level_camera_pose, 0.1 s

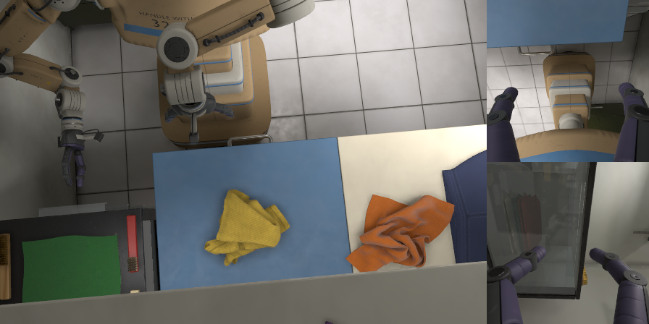R -476 1135 86, 10 0 -100, 0 -100 0, 56, tips 0 -36 146, 0 36 147. L -103 935 228, 0 100 0, -100 0 -8, 126, tips 0 75 146, 0 -74 147. Base. Camera 1972, 0 99 12, 100 0 0
R381784271510500400500400500056t500500500i500500500 L474734307500600500400500492126t500500500i500500500 B500500500

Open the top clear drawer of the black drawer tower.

R381783272510500400500400500056
